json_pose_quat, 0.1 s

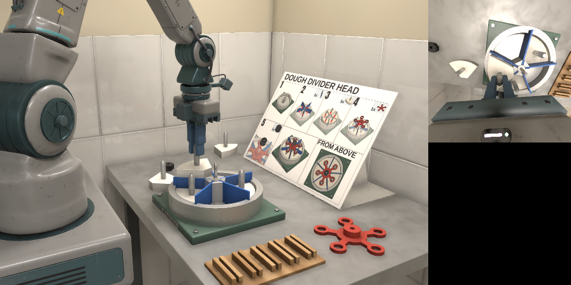R 418 168 958, 0 0 -100, 26 -97 0, 13. Base. Camera 23 -659 1257, 45 84 -30, 88 -47 0
{"arm": {"position": [0.418, 0.168, 0.958], "rotation": [0.001, -0.991, -0.132, 0.001], "gripper": 0.013}, "base": [0.000, 0.000, 0.000]}

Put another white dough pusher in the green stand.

{"arm": {"position": [0.418, 0.165, 0.947], "gripper": 0.000}}
